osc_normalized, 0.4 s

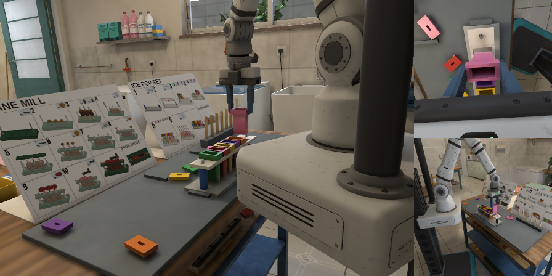R 454 -36 1004, 0 0 -100, -88 -48 0, 51. Base. Camera -287 516 1171, 83 -49 -26, -52 -86 -5

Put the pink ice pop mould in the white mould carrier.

[0.005, 0.004, -0.169, -0.016, -0.011, 0.000, 0.24, 0.000, 0.000, 0.000]
